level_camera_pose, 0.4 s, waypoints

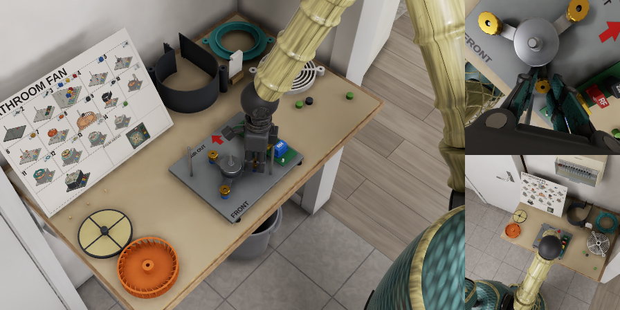R 59 1093 796, -1 100 0, 14 0 99, 27. Base. Camera 2008, 0 80 60, 100 0 0
R515773449499600500514500599027 B500500500

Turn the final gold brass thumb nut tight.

R515774449499600500489500599000
